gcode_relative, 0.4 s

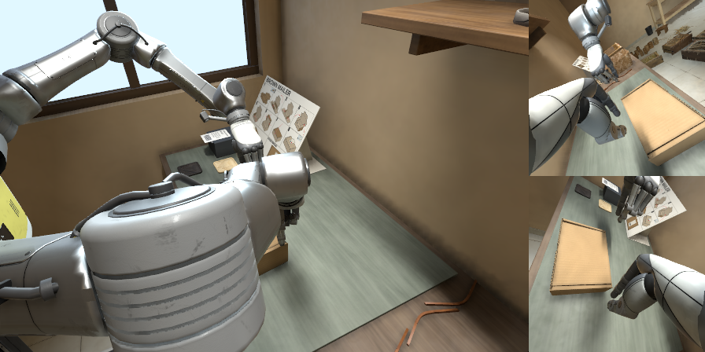R 637 -128 162, -8 -15 -98, 48 86 -18, 1, tips 16 34 134, 18 55 135, 7 47 80, -11 44 71. L 649 95 195, -2 -16 -99, -5 99 -16, 10, tips 15 -32 134, 17 -69 135, 7 -47 80, -11 -43 71. Base. Camera 417 -585 690, 31 76 -58, 91 -42 -6

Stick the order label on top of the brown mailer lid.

T1 G91 G1 X0.0 Y0.0 Z0.0 A0.0 B0.0 C0.0 S0.0
T1 M100 (thumb) 1.1 5.6 0.0
T2 G91 G1 X0.2 Y16.7 Z2.5 A-18.2 B3.1 C6.6 S10.5
